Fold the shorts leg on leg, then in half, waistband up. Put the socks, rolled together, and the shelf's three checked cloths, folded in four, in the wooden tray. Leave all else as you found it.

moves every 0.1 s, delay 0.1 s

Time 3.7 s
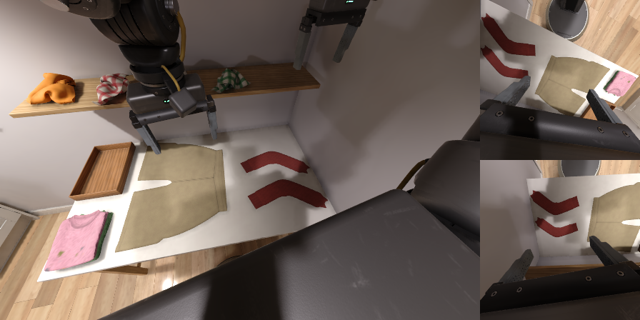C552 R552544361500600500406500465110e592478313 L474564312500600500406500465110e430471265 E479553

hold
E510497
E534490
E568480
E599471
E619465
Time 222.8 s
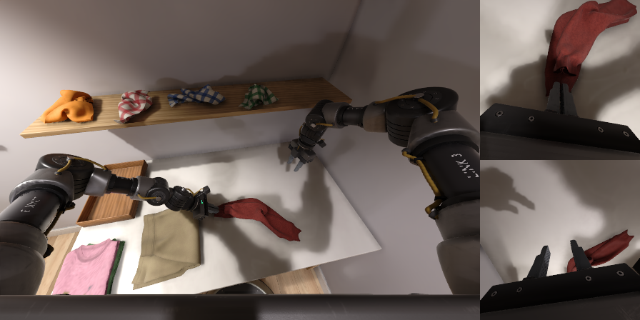C548 R567649374486599497543503410041e599550326 L476682334560579514522500402004e389584312 E500548

hold
hold
L501497500499501503500
L502495500498501505500
L504493501498501508500
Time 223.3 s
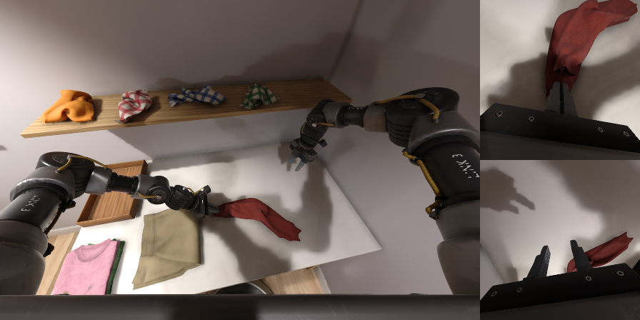C548 R568649374487599497543503410041e600550326 L476681334557581512521500402004e391582314 E500548

L504491501498501510500
L505490500498501511500
L505492500498501512500
L505493501497501512500
L506493502497501511500
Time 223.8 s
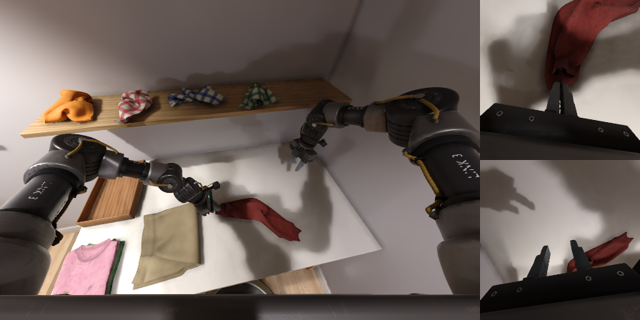C548 R568649374487599497543503410041e600550326 L478677334542590508519500402004e399575320 E500548

L506493502498501511500
L507494501498501512500
L507495501498501512500
L508496500498501511500
L510496501498501511500
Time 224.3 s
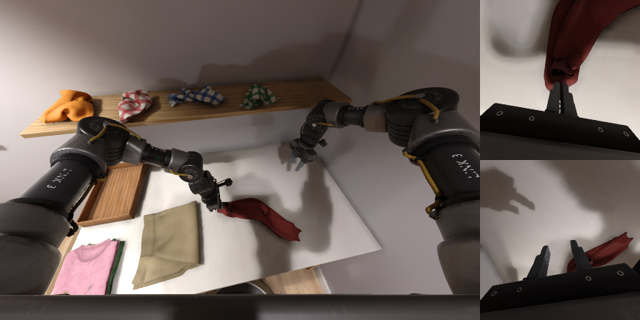C548 R568649374487599497543503410041e599550326 L482674335523597504518500402004e416568328 E500548

L511496501498501512500
L511496501498501511500
L511497501498501511500
L511498501498501511500
L511499501498502511500
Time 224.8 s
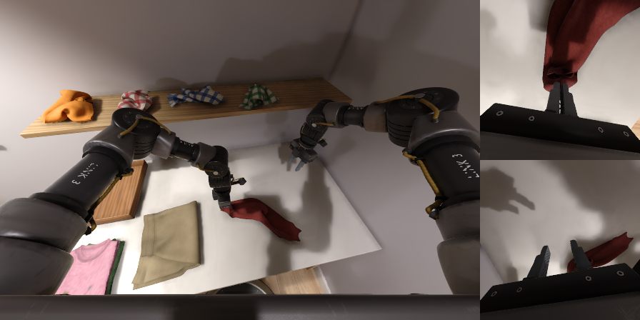C548 R568649374487599497543503410041e599550326 L488672335502600500516500401004e436564331 E500548

L510501501499502510500
L510502501499502509500
L510504501499501509500
L510505501499501509500
L510506501499502508500e531511490
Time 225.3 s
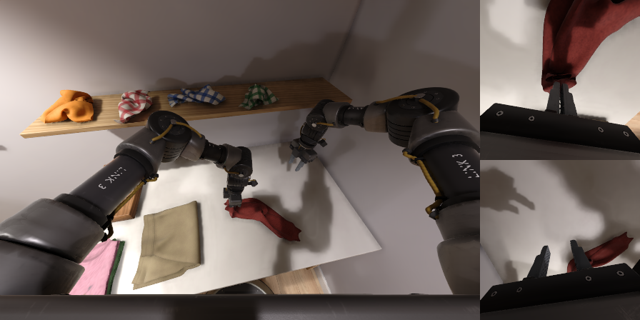C548 R568649374487599497543503410041e600550326 L494673336483598497513499401004e460566328 E500548

L511506500499502508500e530515488
L510507500499501508500
L510506500500501507500
L507505500500502505500
L505504500
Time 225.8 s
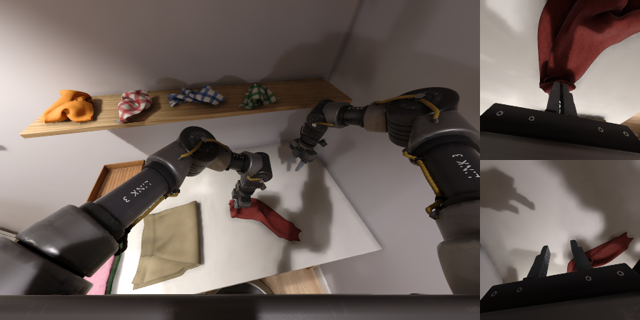C548 R568649374487599497543503410041e599550326 L499676336471596496511499401004e473572322 E500548

L502502500500501501500
R499500500
hold
hold
L501500500500500499500
L503501501501500498500
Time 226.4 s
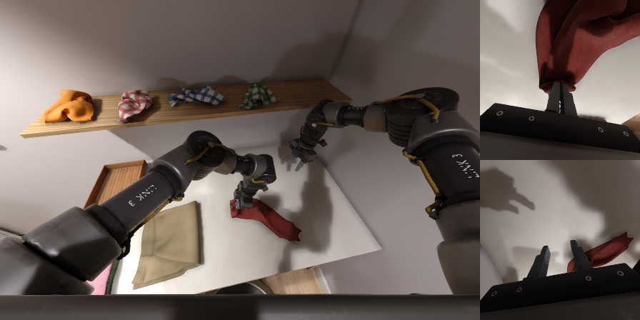C548 R568649374487599497543503410041e599550326 L500677336469595496509499400004e477573320 E500548

L504503501501500497500
L504504500501500495500
L504503500501500495500
L504503501501500496500
L504503500500500496500e490506502
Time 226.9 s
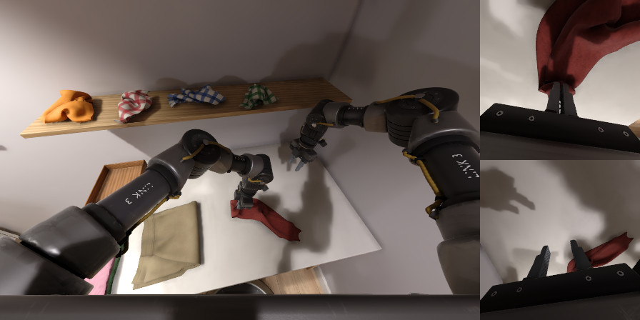C548 R568649374487599497543503410041e599550326 L501678337475597498510501400004e474573322 E500548

L502502500500500497505e490507502
Le494504501
L501500500500500499510
hold
L501499500500500499508
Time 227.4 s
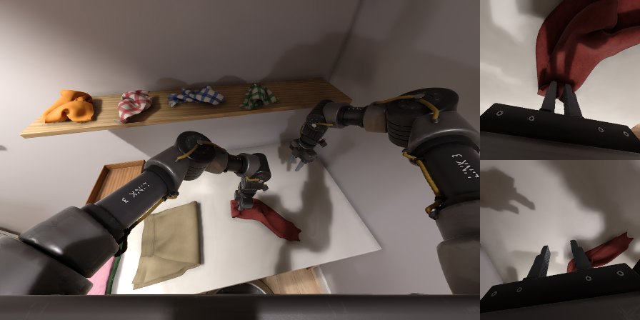C548 R568649374487599497543503410041e599550326 L503679337480598498510500400017e471575322 E500548

hold
L500499500500500499500
L502496500500500498500
L503493501501500497500
L504490501501500496500
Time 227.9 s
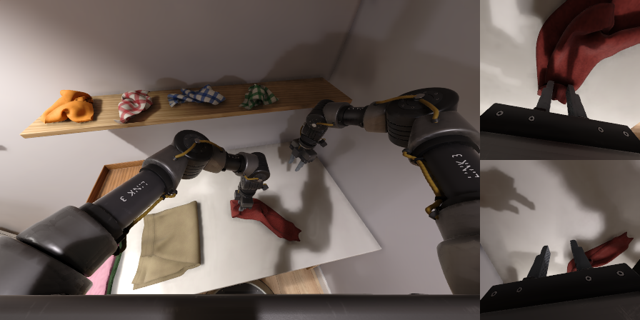C548 R568649374487599497543503410041e599550326 L504678337482598498510500400025e469574324 E500548

L504487501500500495500
L503486500500499494500
L501486500501499494500
L500486500501499493500
L499487499500499493500
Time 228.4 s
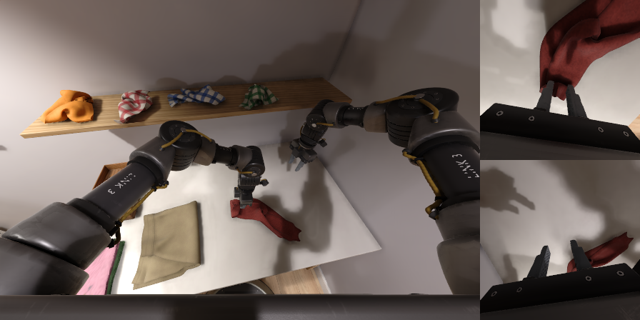C548 R568649374487599497543503410041e599550326 L505671337492600500511501401025e459568327 E500548

L496487500501499493500
L495486499501499493500
L493487498500499493500
L493488498500499493500
L493490499501499494500
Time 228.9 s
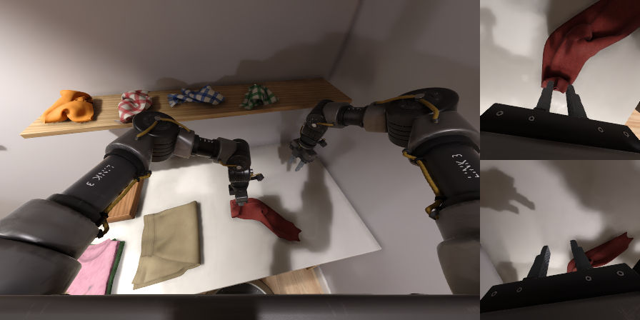C548 R568649374487599497543503410041e599550326 L503664337505600501513500401025e445564330 E500548

L495493499
L498497500500500498500
hold
hold
hold
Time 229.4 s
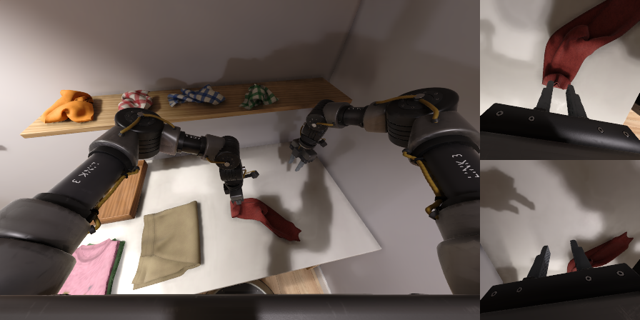C548 R568649374487599497543503410041e599550326 L501662337511599502513501401025e440564331 E500548

R498502493499498498500 L492499499500497500500
R497504486497496496503 L485498498500493500503
R495505479495493494500 L478496498500489500500
R494505475494491492503 L474495498500487500504
R495506474494491491500 L472495498500487499500
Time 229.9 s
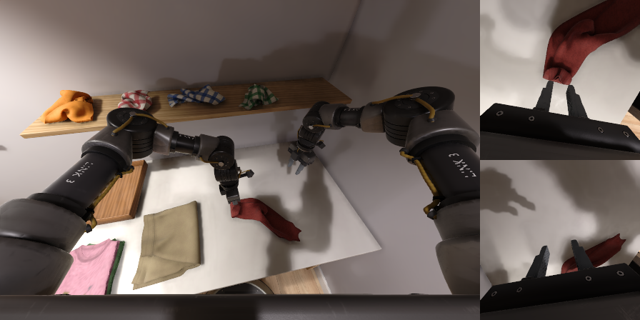C548 R566651367494599491550495414044e596549327 L494660336510599503525501403029e431563331 E500548

R495507473494491491500e486504505 L472495498500487499500
R495507473494491491500e485507504 L472495498500486500500
R494507473494490491503 L472495498500486500503
R494507472493490491500 L471495498500486500500
R494507473493491491500 L471495498500487500500
